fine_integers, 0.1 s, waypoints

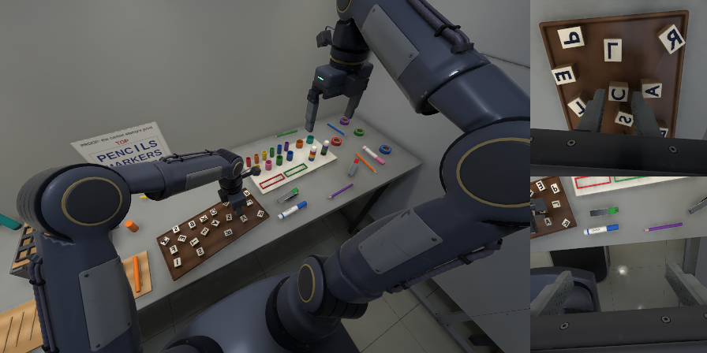R 336 -365 377, 0 0 -100, 0 -100 0, 110. L 417 -117 43, 0 0 -100, -100 0 0, 31. Base. Camera 41 -37 648, 58 -30 -76, -46 -89 0
33586,-36536,37664,-31393,32,18,11000,41651,-11693,4303,22211,-22172,8,3075,0,0,0

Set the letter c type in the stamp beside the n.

33599,-36562,37653,-31402,31,4,11000,41679,-11650,3013,22296,-22120,60,3075,-7,14,0
